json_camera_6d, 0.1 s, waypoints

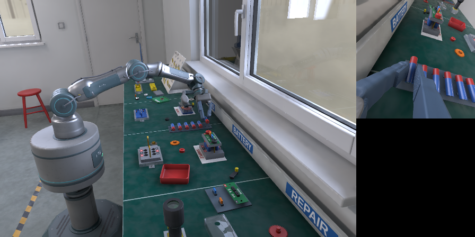R 146 -5 1479, 14 88 -45, -99 10 -12, 16. Base. Camera 629, -5 -92 -39
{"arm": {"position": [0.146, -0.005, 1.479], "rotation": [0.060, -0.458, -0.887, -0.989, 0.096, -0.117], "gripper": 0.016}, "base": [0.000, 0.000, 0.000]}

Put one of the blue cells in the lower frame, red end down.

{"arm": {"position": [0.132, -0.035, 1.450], "rotation": [-0.072, -0.435, -0.897, -0.988, 0.155, 0.004], "gripper": 0.008}, "base": [0.000, 0.001, 0.000]}
